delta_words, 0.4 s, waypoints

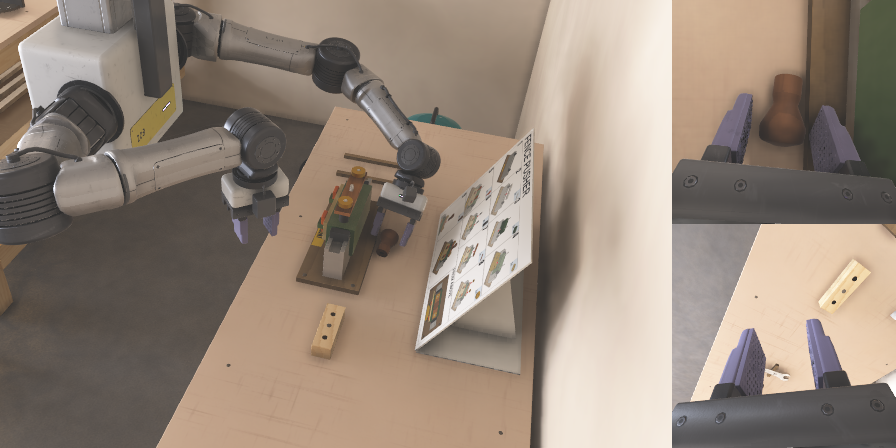R -88 742 891, 0 100 0, 89 0 45, 40. L 173 959 1146, -30 78 -55, -93 -10 36, 54. Base. Camera 989, 4 63 77, 100 -6 0

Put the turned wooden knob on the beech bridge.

R right 0 tipaway 0 L left 1 down 2 near 1 tipaway 0 close 54 B500500500
